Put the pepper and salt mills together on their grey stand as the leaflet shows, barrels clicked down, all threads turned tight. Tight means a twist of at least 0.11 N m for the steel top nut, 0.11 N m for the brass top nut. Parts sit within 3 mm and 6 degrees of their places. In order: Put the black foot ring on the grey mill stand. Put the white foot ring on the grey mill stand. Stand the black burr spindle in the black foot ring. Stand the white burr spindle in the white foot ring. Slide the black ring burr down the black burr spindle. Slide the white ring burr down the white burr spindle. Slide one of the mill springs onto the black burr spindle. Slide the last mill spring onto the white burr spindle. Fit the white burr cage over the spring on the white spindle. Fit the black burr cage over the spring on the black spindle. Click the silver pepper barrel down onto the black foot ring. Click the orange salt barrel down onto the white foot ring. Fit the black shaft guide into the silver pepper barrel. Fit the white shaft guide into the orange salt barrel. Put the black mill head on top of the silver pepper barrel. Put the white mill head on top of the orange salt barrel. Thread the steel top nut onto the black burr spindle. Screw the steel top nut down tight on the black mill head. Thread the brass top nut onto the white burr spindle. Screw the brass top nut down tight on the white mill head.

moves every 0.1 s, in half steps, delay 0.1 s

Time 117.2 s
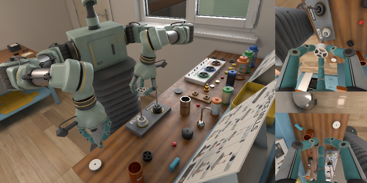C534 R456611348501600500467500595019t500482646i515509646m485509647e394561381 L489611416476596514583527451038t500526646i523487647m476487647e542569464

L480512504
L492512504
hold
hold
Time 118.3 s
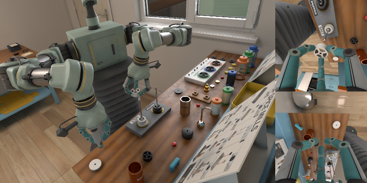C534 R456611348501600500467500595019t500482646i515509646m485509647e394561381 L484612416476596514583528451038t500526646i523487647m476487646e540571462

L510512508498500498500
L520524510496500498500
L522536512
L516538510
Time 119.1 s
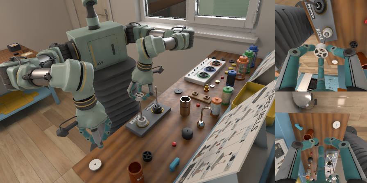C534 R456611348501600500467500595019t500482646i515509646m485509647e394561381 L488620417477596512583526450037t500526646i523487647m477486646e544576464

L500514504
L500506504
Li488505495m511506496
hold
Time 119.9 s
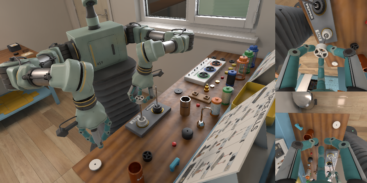C534 R456611348501600500467500594019t500482647i515509646m485509647e394561381 L488624417478597513583526450037t500526646i523486646m476487646e544579464

L502582500518500524500
L504592500517500526500e498590506
L504592502512500522500e494584502
L502580502508500514500
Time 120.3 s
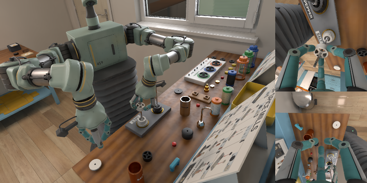C534 R456611348501600500467500595019t500482646i515509646m485509647e394561381 L488638417466591522578541453037t500526646i523486646m476487646e543593465

L502562504
L500546504
L500534504
L500520502
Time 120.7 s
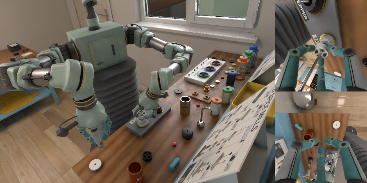C534 R456611348501600500467500595019t500482646i515509646m485509647e394561381 L488648417462589524576545454037t500526646i523486646m476487646e543598465

hold
L500500502
hold
hold
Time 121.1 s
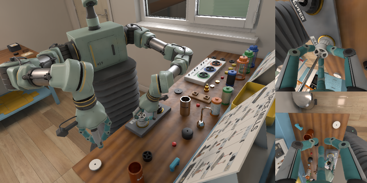C534 R456611348501600500467500595019t500482646i515509646m485509647e394561381 L488650417462589524577545454038t500526646i523486646m476486646e543600465

R516510514502508500500t500491500i508504500m493504500 Lt500496499i494503498m506503498
R532524525504518502500t500485500i513507500m487507500 Lt500501500i499500500m501500500
R547538535508530502500 Lt500502500i501499500m499499500
R555542539510538502500 L502496502t500503500i502499500m498499500
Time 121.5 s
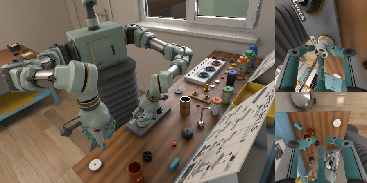C534 R459614350500600501473499596039t500472647i523514646m477514647e395562381 L488650417462589524577545454040t500527646i524485647m475486647e543600465

R557546541512544502500 L506484500t500503500i502499500m498499500
R557546541512548500500 L512466494
R555546541512548500500 L522436488i502499500
R555546541512548500500 L532412485t500501500
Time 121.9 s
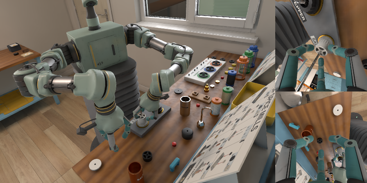C534 R469622356500600508497492600048t500468647i528516646m472516647e403568381 L489648416462589524577545454045t500530646i526484647m473484647e543598465

R555546541512548498500 L536388487i501500500
R555550541512548498500 L542376495
R551552539512550496500 L564388513496500496500
R551554539512550496500 L591410532494500490500t500501501
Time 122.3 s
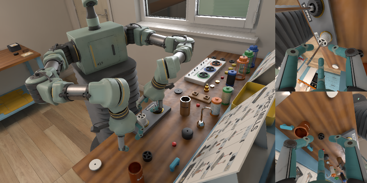C534 R478630362504599514524485596049t500468647i528517646m472516647e409575381 L495631414462589524577545454046t500531646i527484647m473484647e544587465

R547556537512550494500 L615434544490500486500
R545560535512548494500e520576508 L627446550490500482500t500501500
R539564531510548492500e514576506 L631452553488500482500
R531568527510546492500e506580508 L631454553488500482500
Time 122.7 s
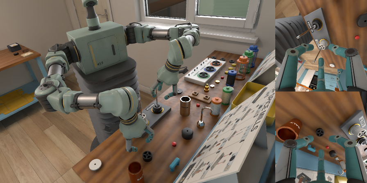C534 R486639368511598519549478585049t500468647i528517646m472516647e413585382 L514620420469593519580536452047t500532647i527484647m473484647e552575474

R522568520508534494500e506564508 L631454553488500482500
R514562514504520496500e506556510 L631454551488500480500
R508546508e510536508 L631454551490500480500
R504530504500504498500 L631454551490500480500
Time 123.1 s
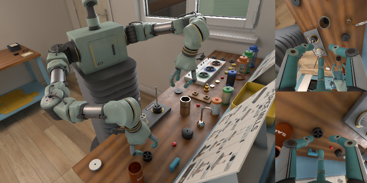C534 R490651371517596520562473573049t500468647i528517646m472516647e413596383 L536613427479597512583525450047t500532646i527484647m473484647e559566488

R500516502 L629456553490500482500
L631456553488500482500
L629458553488500482500
L631464551488500480500
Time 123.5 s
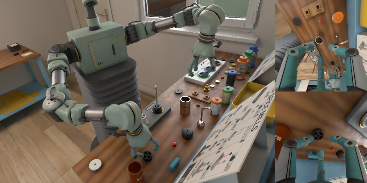C534 R491654371518596520563473573049t500468647i528517646m472516647e413600383 L558606435489599506585513449047t500532646i527484647m473484647e563560500

L627484548490500482500
L617506546492500484500
L587530536494500488500
L554544523
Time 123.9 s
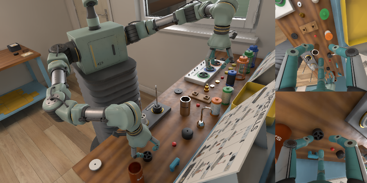C534 R491654371518596520563473573049t500468647i528517646m472516647e413600383 L579604442498600501586502449047t500532646i527484647m473484647e565557509

L524542510
L508530504
hold
L496506500
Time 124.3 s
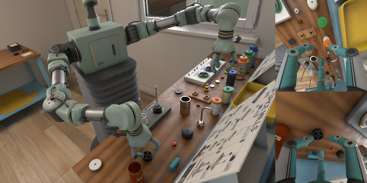C534 R491654371518596520563473573049t500468647i528517646m472516647e413600383 L585611444500600500586500449047t500532646i527484647m473484647e567561513

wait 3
L496496502
hold
hold
R494498500
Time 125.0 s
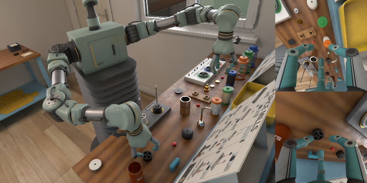C534 R491654371518596520563473573049t500468647i528517646m472516647e413600383 L585611444500600500586500449047t500532646i527484647m473484647e567562513

hold
hold
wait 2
R496514502
R496532502502500500500
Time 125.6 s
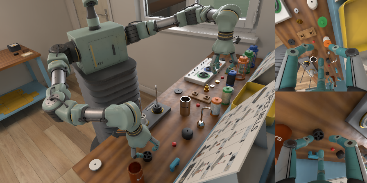C534 R490654371518596520563473573049t500468647i528517646m472516647e413600383 L585611444500600500586500449047t500532646i527484647m473484647e567562513

R496546500
R498550500
R498542500
R498532502
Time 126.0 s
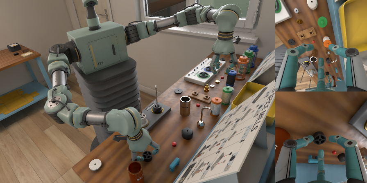C534 R490660371518596521563472572049t500468647i528517646m472516647e413603384 L585611444500600500586500449047t500532646i527484647m473484647e567562513

R496518502
hold
R496502502
hold
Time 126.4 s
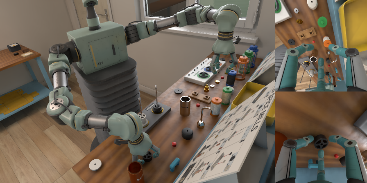C534 R490664371518596521563472573048t500468646i528517646m472516647e414606385 L585611444500600500586500449047t500532646i527484647m473484647e567562513

hold
Rt500504500i496497500m505497500
hold
Rt500504501m505497500
Rt500504501i496498500m505497500
Rt500500499i498499499m503499499
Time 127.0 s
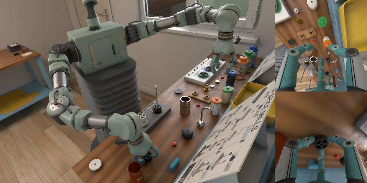C534 R490665371518596521563473573041t500472646i525514647m475514647e414606385 L585611444500600500586500449047t500532646i527484647m473484647e567562513

Rt500503498i494497498m507496497
Rt500506497i489494496m511494495
Rt500508497i488494495m511493495
R498486502i489494496m511494496
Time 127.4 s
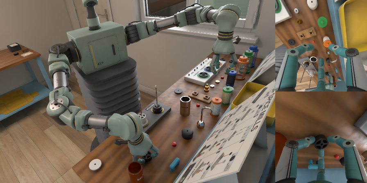C534 R490665371518596521563472572038t500473646i525514646m477513647e414606385 L585611444500600500586500449047t500532646i527484647m473484647e567562513

R498466504t500507498
R502440520
R509418542500496500500
R517406566500494500500
